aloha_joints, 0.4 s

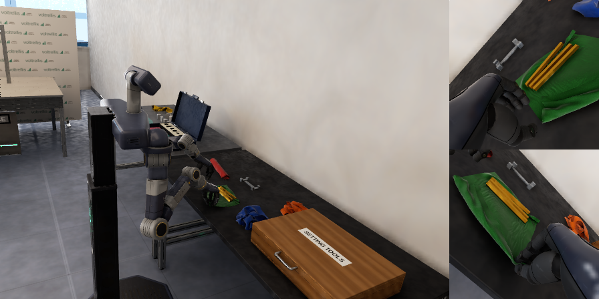R joints -80 -16 55 128 1 -78 17, 387 -112 895, 10 0 -99, 96 25 10, 0, tips 14 38 125, 21 51 126, 4 49 126, -12 47 122, -28 49 109. L joints 49 53 -88 118 28 -84 50, 445 111 928, -1 0 -100, -98 17 1, 34, tips 15 -23 125, 21 -71 126, 4 -71 125, -12 -72 122, -28 -74 109. Torso joints 597. Base. Camera -312 -1577 1799, 43 83 -35, 90 -43 8
[0.858, 0.923, -1.541, 2.055, 0.496, -1.469, 0.867, 0.35, 0.015, -0.023, 0.125, 0.021, -0.071, 0.126, 0.004, -0.071, 0.125, -0.012, -0.072, 0.122, -0.028, -0.074, 0.109, -1.402, -0.284, 0.961, 2.241, 0.014, -1.354, 0.294, 0.00, 0.014, 0.038, 0.125, 0.021, 0.051, 0.126, 0.004, 0.049, 0.126, -0.012, 0.047, 0.122, -0.028, 0.049, 0.109, 0.597, 0.000, 0.000, 0.000]

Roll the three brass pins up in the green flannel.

[0.847, 0.932, -1.517, 2.055, 0.527, -1.488, 0.864, 0.35, 0.015, -0.022, 0.124, 0.022, -0.072, 0.126, 0.004, -0.071, 0.126, -0.012, -0.072, 0.121, -0.028, -0.074, 0.109, -1.358, -0.396, 0.861, 2.264, 0.015, -1.296, 0.392, 0.00, 0.017, 0.060, 0.117, 0.020, 0.039, 0.121, 0.005, 0.042, 0.122, -0.012, 0.048, 0.122, -0.028, 0.049, 0.109, 0.597, 0.000, 0.000, 0.000]
